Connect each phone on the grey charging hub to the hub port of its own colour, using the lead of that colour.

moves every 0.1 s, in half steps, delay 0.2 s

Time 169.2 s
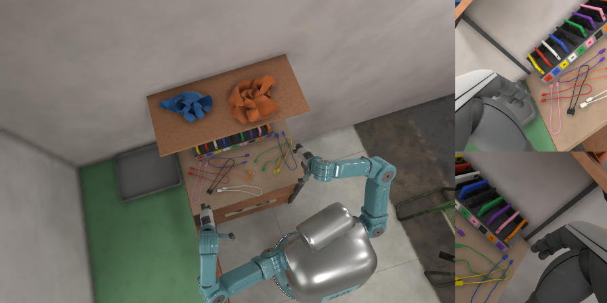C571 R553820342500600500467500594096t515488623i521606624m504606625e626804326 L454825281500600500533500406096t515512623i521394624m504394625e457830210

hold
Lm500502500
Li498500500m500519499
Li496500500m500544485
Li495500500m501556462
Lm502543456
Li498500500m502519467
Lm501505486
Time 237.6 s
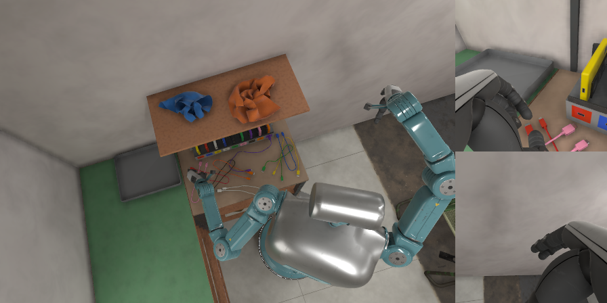C571 R616751371500600500538500592096t515488623i521606624m504606625e647741301 L428884351516587548595500468009t518470606i518435608m506457574e470836252

L494512509499496498500
L486528522498492497500
L474546537498486494500
L468560546497484492500
L474566547498484494500
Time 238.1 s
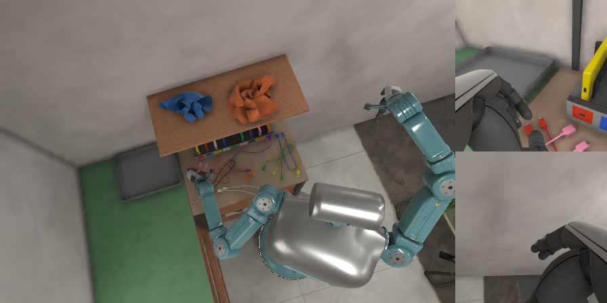C571 R616751371500600500538500592096t515488623i521606624m504606625e647741301 L427887353516587547596499471009t518470606i518435608m506457574e470839255

L483562543499488496500
L495550532
L499534520
L501518509500498500500
hold
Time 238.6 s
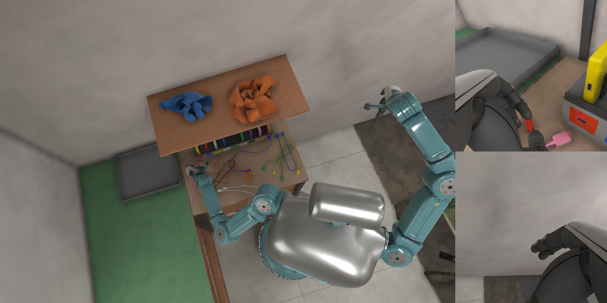C571 R615751371500600500538500592096t515488623i521606624m504606625e647741301 L421903364515586548598493481009t518470606i518435608m506457574e470849271

hold
hold
L503510508
L506524516
L508534523500502500500
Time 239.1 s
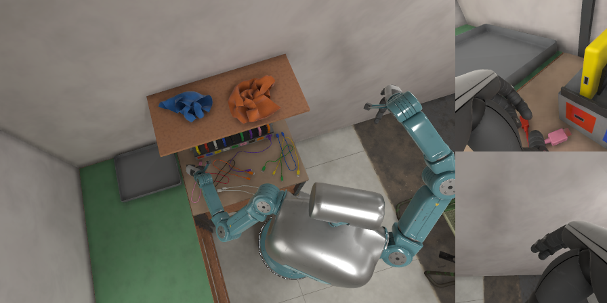C571 R615751371500600500538500592096t515488623i521606624m504606625e647741301 L421905365515586548598493482009t518470606i518435608m506457574e471851273

L508536526
L506532523
L506528516e502508521
L505520511
L503514508t500498500i500503500
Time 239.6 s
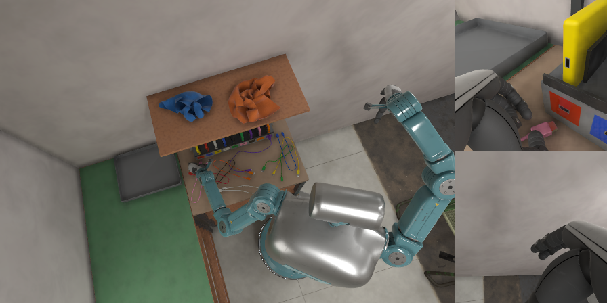C571 R615751371500600500538500592096t515488623i521606624m504606625e647741301 L423913371515586548598493481009t518470606i518435608m506457574e473854280

L501508504t500496500i501505500
L500506500
L500508500t500497501i501505500
Li500505500
Lt499500499i500502499
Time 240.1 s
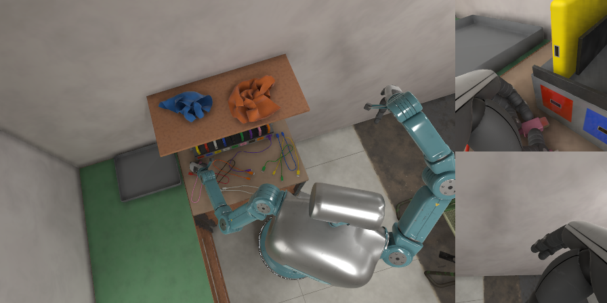C571 R616751371500600500538500592096t515488623i521606624m504606625e647741301 L424916372515586548598493481004t518468606i518439608m506457574e473855281

Lt499497498i500504497m500500498
Lt500493496i501507495m500500497
L501506497m500500497
Lt500492497i502509496m500500497
Lm500500497
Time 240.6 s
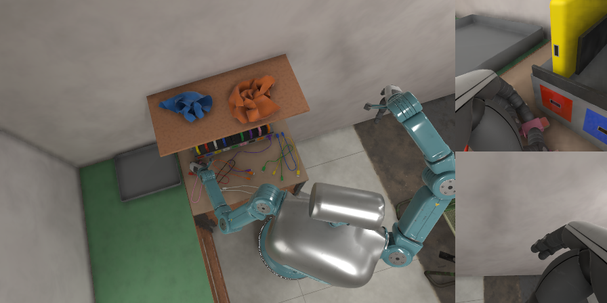C571 R616751371500600500538500592096t515488623i521606624m504606625e647741301 L424916372516586548598493481003t518467606i518441608m506457572e473855282

Lm500500497
L501502497m500500497
L502494499
L501478494m500500497
L502458489503504501500t500493497i501507496m500500497
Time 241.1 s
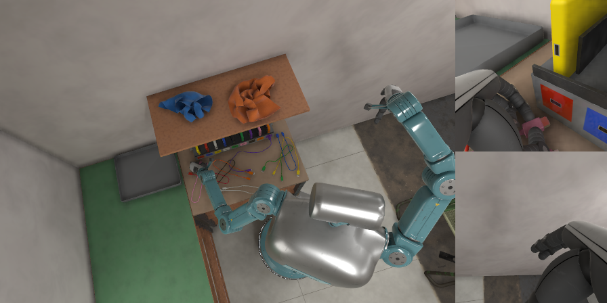C571 R615751371500600500538500592096t515488623i521606624m504606625e647741301 L424916372515586548598493481003t519467606i519441608m506456567e473855281

L503440476506508498500t500496498i500505497
L504426463508512497500t500497499i500504498m500499498
L506416455511514498500t500497498
L508412454512516497500t500496498i501506497e470430424
L507410452511518495500t500495497e471422425
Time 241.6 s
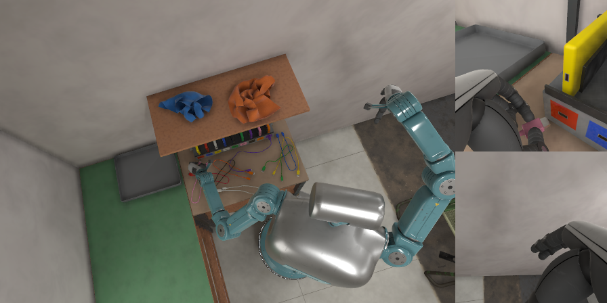C571 R615751371500600500538500592096t515488623i521606624m504606625e647741301 L424904368518585550597493477003t518467606i518441608m506456564e470850272

L507410452511518495500t500494497i501507496e490436435
L507412452511516495500t500493496i501508495e511458442
L507410452511516495500t501492496i502509495e524474450
L507412452511516495500e530486458
L508410454513516494500t500492496e533500471
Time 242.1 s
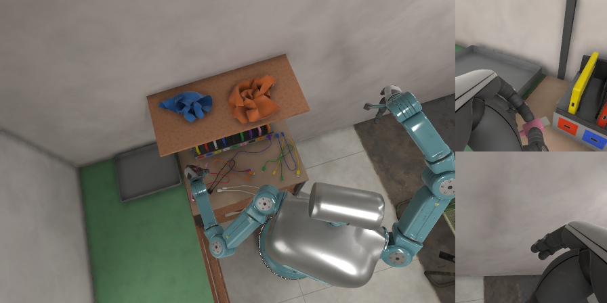C571 R615751371500600500538500592096t515488623i521606624m504606625e647741301 L426880355528578555592493462003t518467606i518441608m506455563e467834254

L503410455512516492500e530512484
L500410457510518493500e522520500
L492410460508518494500e506522516
L484410462507518496500e487520528
L479408466507518496500e470510534
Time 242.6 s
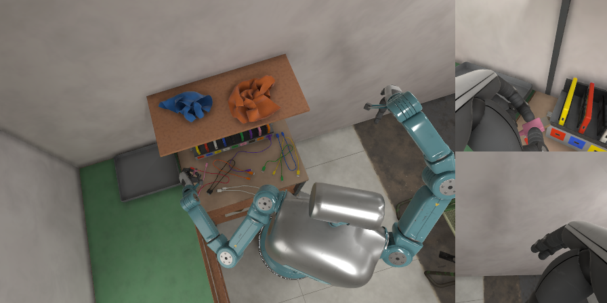C571 R615751371500600500538500592096t515488623i521606624m504606625e647741301 L428854342541571557585493447003t518467606i519441608m506455563e475836248

L479408466506518494500e459486525
L477408465506518494500e454466514
L477408465504518495500t501494497i501508496e450464519
L478408467504518495500t500493496i501508495e450460522
L478408467504518495500t501492496i502509495
